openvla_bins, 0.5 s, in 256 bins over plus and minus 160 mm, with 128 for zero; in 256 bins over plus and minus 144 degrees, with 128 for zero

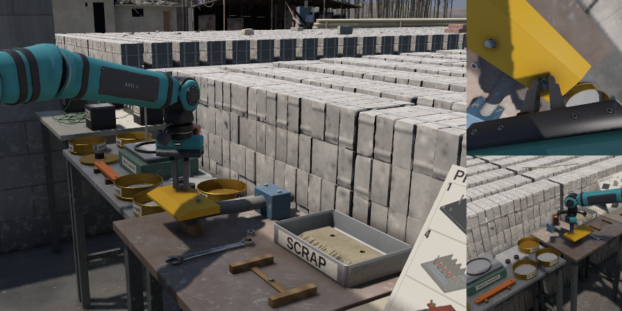R -131 70 1321, 0 97 25, -99 -3 13, 16. Camera 511, -1 -97 -25

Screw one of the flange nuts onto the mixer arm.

128 128 128 128 179 142 0
